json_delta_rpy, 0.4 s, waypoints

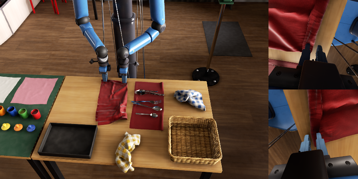R 266 -98 18, 9 0 -100, 100 0 9, 19. L 275 43 20, 9 -1 -100, -100 0 -9, 19. Base. Camera 1457 268 1156, -69 -9 -72, -10 99 -3

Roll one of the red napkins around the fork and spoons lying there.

{"right": {"position": {"x": -12.4, "y": -1.7, "z": 10.7}, "rotation": {"roll": 0.0, "pitch": 2.7, "yaw": 0.0}, "grip": 0.26}, "left": {"position": {"x": -11.9, "y": 5.1, "z": 16.4}, "rotation": {"roll": 0.1, "pitch": 3.3, "yaw": 0.0}, "grip": 0.24}, "base": {"forward": -0.1, "left": -0.1, "turn_left": 0.0}}
